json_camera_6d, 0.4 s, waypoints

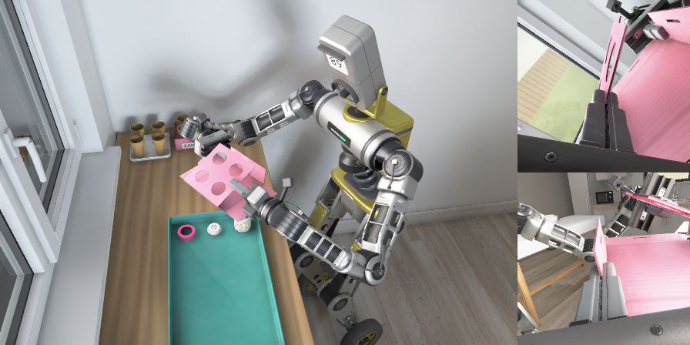R -76 -43 1371, 69 47 -54, -72 35 -61, 1. L -64 32 1222, -69 -47 55, 28 52 81, 1. Base. Camera 1147, 0 -76 -65
{"right": {"position": [-0.076, -0.043, 1.371], "rotation": [0.100, -0.809, -0.579, -0.716, 0.346, -0.607], "gripper": 0.001}, "left": {"position": [-0.064, 0.032, 1.222], "rotation": [0.661, -0.715, 0.228, 0.284, 0.520, 0.806], "gripper": 0.001}, "base": [0.000, 0.000, 0.000]}

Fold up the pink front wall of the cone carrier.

{"right": {"position": [-0.080, -0.038, 1.375], "rotation": [-0.001, -0.757, -0.653, -0.728, 0.448, -0.519], "gripper": 0.000}, "left": {"position": [-0.057, 0.044, 1.245], "rotation": [0.727, -0.475, 0.495, 0.022, 0.738, 0.674], "gripper": 0.000}, "base": [0.000, 0.000, 0.000]}
